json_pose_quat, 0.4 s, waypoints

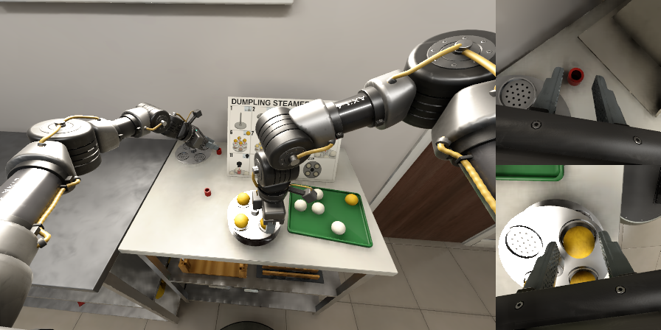R 413 -22 99, 0 0 -100, -99 -14 0, 50. L 773 216 60, 44 -56 -71, -79 -62 0, 38. Base. Camera 132 8 583, 71 7 -70, 9 -100 0
{"right": {"position": [0.413, -0.022, 0.099], "rotation": [0.000, 0.755, -0.656, 0.002], "gripper": 0.050}, "left": {"position": [0.773, 0.216, 0.060], "rotation": [0.168, 0.830, -0.404, 0.344], "gripper": 0.038}, "base": [0.000, 0.000, 0.000]}

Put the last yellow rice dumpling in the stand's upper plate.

{"right": {"position": [0.437, -0.068, 0.125], "rotation": [-0.002, 0.759, -0.651, 0.000]}, "left": {"position": [0.772, 0.216, 0.061], "rotation": [0.168, 0.830, -0.407, 0.342]}}
